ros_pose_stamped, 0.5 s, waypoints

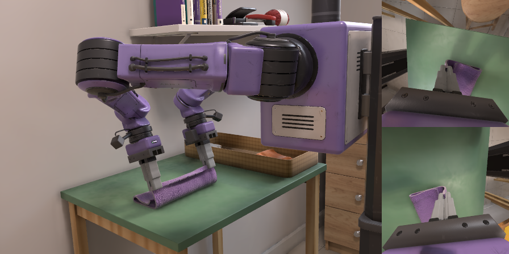R 403 -40 844, -32 2 -95, -94 10 32, 4. L 425 179 843, -34 4 -94, 93 -10 -34, 4. Base. Camera -240 883 1185, 59 -78 -20, -80 -60 -5
right_pose: {position: {x: 0.4034, y: -0.0402, z: 0.8435}, orientation: {x: 0.662, y: -0.732, z: -0.118, w: 0.115}}
right_gripper: {position: 0.0041}
left_pose: {position: {x: 0.4247, y: 0.1786, z: 0.8431}, orientation: {x: -0.732, y: -0.659, z: 0.113, w: 0.132}}
left_gripper: {position: 0.0042}
base: {forward: 0.0000, left: 0.0000, turn_left: 0.000}

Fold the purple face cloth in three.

right_pose: {position: {x: 0.4555, y: -0.0447, z: 0.8100}, orientation: {x: 0.637, y: -0.701, z: -0.235, w: 0.218}}
right_gripper: {position: 0.0016}
left_pose: {position: {x: 0.4775, y: 0.1716, z: 0.8100}, orientation: {x: -0.704, y: -0.632, z: 0.216, w: 0.241}}
left_gripper: {position: 0.0025}
base: {forward: 0.0001, left: 0.0000, turn_left: 0.000}
